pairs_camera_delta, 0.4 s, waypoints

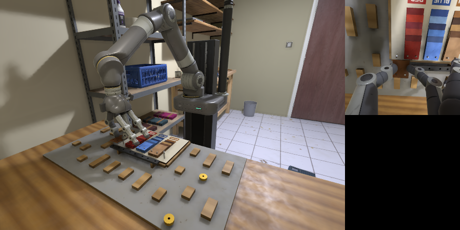R -222 80 697, 4 93 37, 85 17 -50, 23, tips 0 -25 176, 30 121 160, 0 21 178, -30 121 160. Base. Camera 408, -3 -94 -35

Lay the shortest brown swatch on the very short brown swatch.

position x=+113 y=+9 z=-30 rotation rx=+0.6 ry=+0.3 rz=-0.5 grip=-3 thumb thumb_x=+0 thumb_y=+1 thumb_z=-1 index index_x=+0 index_y=+0 index_z=-1 middle middle_x=+0 middle_y=-1 middle_z=+0 ring ring_x=+0 ring_y=+0 ring_z=+0 | base forward=+0 left=+0 turn_left=+0.0
